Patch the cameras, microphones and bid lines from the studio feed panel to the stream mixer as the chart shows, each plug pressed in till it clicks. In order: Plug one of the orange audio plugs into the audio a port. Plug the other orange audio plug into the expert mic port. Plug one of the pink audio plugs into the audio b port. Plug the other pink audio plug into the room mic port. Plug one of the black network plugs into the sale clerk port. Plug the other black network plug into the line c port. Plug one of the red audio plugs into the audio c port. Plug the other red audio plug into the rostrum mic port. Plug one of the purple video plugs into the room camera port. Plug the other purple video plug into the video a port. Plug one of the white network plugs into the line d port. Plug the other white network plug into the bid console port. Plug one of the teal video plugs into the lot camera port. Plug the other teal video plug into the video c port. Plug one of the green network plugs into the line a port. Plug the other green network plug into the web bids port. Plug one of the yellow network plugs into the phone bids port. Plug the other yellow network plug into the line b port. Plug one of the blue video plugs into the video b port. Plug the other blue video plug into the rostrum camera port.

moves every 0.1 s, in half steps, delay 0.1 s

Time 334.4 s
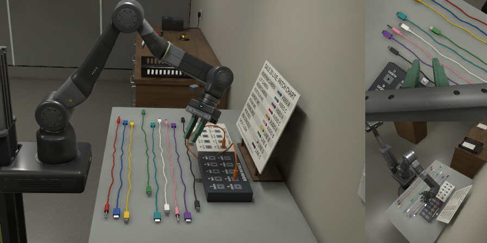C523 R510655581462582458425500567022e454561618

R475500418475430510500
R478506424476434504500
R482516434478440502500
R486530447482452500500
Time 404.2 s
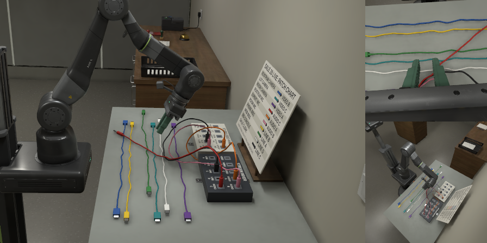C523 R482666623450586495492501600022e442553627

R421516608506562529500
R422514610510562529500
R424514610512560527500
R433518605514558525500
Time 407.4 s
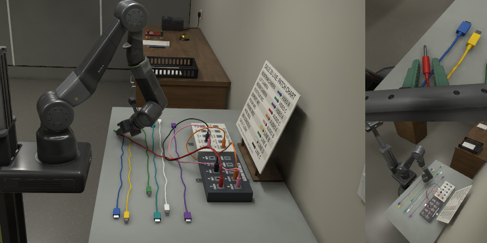C523 R441694675445561557572500569022e455565643

hold
R498500500500500500478
hold
hold
hold
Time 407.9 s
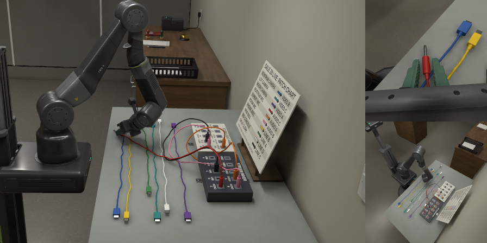C523 R441694675445561557572500569021e455566644

hold
hold
hold
hold
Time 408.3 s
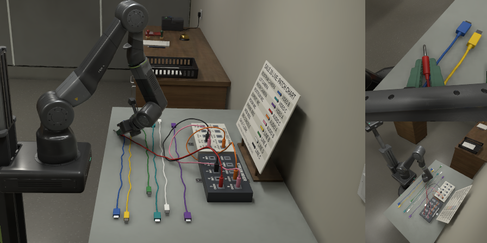C523 R441695675445561557572500569012e455566644

R498486500
R502470498
R516454495497504494500
R537444491489508489500
R572446484478514480500
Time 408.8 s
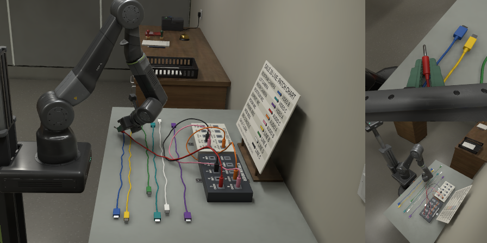C523 R443689675447563557573500569012e449561641

R602452479468520473500
R616454476462522471500
R621454474460522473500
R621452474458522472500
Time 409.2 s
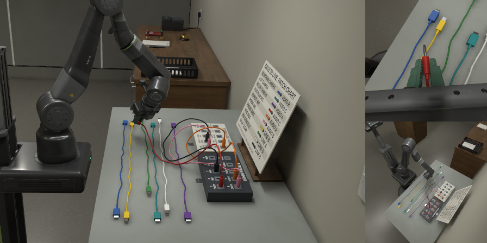C523 R463678670466582547581500558012e433551634

R621452472458522474500
R621452470456522474500
R621452470456524476500
R621454472454524478500
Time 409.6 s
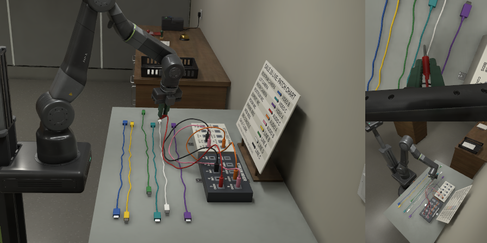C523 R489667664488597522590501544012e428549634

R621458470453522482500
R623464470451522484500
R623472470451522486500
R623478474451522488500
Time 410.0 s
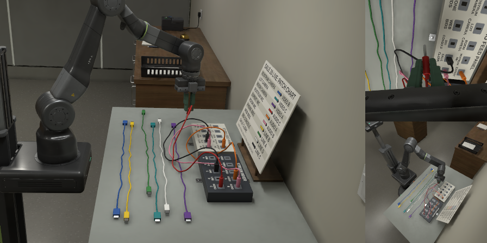C523 R515658658502599489596501528012e437554641

R617486474451522490500
R598504478456518492500
R574522484462514495500
R545544490470508495500
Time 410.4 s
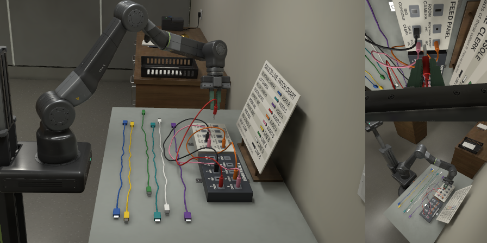C523 R540655653505590456599501512012e456569651

R520562496478502496500
R504566498486500499500
R498564498490500499500
R498548498
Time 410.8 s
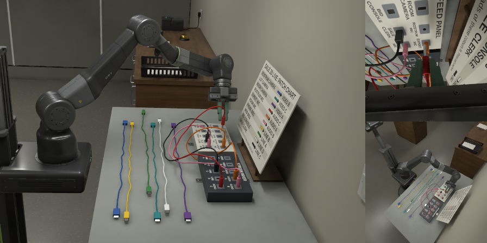C523 R546666652504581441600500508012e465582658

R498530500
R498514498
R498504498
hold
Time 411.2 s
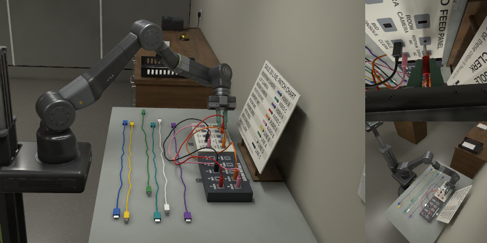C523 R546674652505579439600500508012e467585660

hold
hold
hold
hold
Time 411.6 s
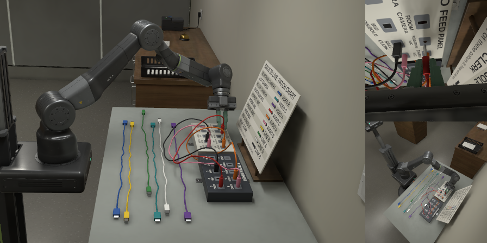C523 R547674652505579439600500508012e467585660

hold
R498502498
R498506498498500500500
R498512498
R498514500
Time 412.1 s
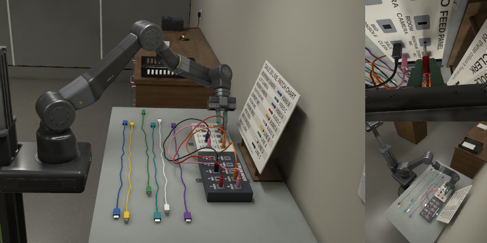C523 R547675652505579439600500508012e468586660

R498512498
R498508498
hold
hold
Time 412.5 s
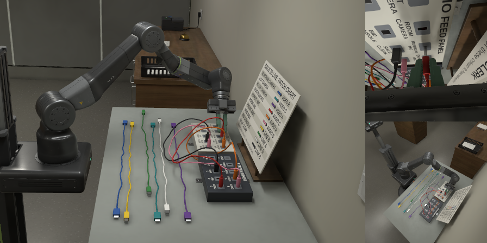C523 R547678652505579439600500508012e468587660

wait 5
R496500498
R496506498
R498514498
R498520498
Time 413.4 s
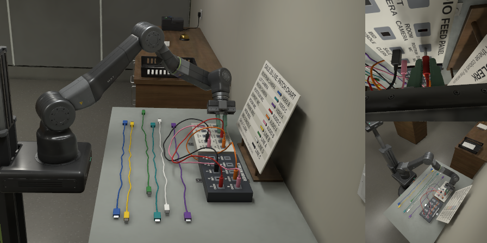C523 R547679652505579439600500508012e468587660

R496526496
R496526496
R496528496
R499528494
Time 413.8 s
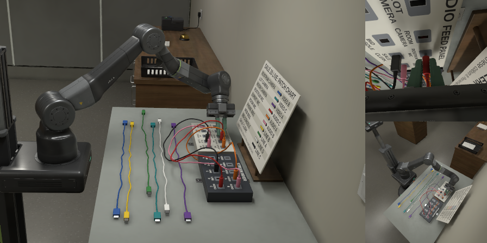C523 R546683652506578438600499508012e470589661

R499520494502500502500
R497518494
hold
hold
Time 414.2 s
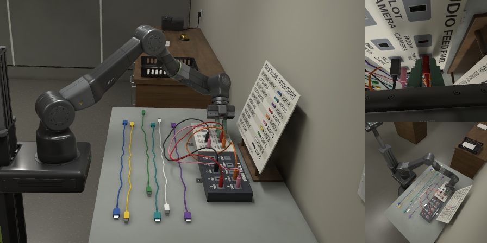C523 R547684652506578438600500508012e470591662

hold
hold
R496510496
R496504496504500502513
R496502496
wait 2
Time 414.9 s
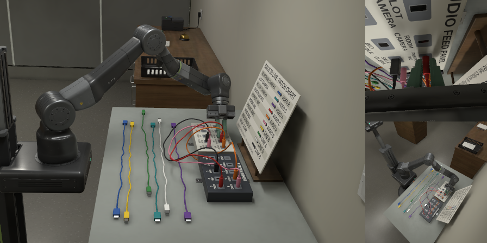C523 R547684652505578438600500509012e470590661

hold
R498498498
hold
hold
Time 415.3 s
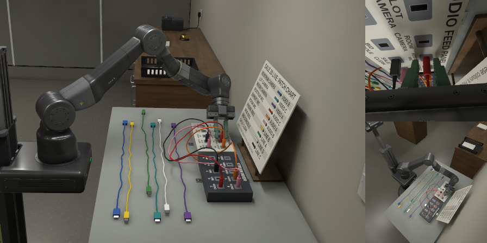C523 R546684652505579439600501508025e470590661

hold
R497486508
R496468520502500500500
R495438532514500501500
R495414538530500503500
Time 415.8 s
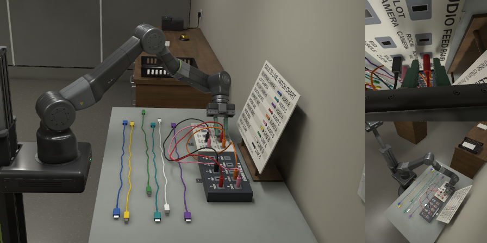C523 R546681654505579439600501508025e469589662

R491398539546500502500
R485396539556500505504
R468412541562500505500
R448440548566500506500
